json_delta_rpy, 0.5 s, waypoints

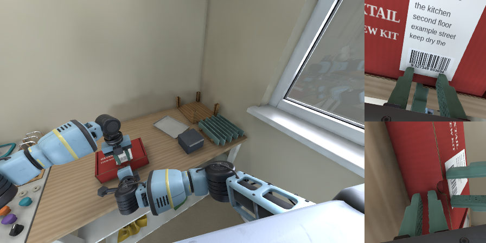R 472 178 907, 83 26 -50, 47 15 87, 10. L 508 193 941, -10 -3 -99, 30 -95 0, 34. Base. Camera 106 -17 1450, 78 -15 -61, -19 -98 0

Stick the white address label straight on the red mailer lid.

{"right": {"position": {"x": -1.7, "y": -48.6, "z": 67.4}, "rotation": {"roll": -0.5, "pitch": 1.1, "yaw": 0.0}, "grip": 0.16}, "left": {"position": {"x": -17.5, "y": 49.5, "z": 62.5}, "rotation": {"roll": 0.8, "pitch": -6.6, "yaw": -7.8}, "grip": 0.33}}
